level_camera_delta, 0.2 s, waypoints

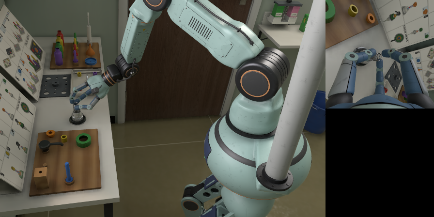R -267 746 919, -76 59 -27, -57 -41 71, 19, tips 0 -18 147, 12 7 145, -17 10 147. Base. Camera 835, 6 63 78, 100 -10 0

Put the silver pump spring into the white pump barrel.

R500507500500500500485t500504499i500500500m504496498
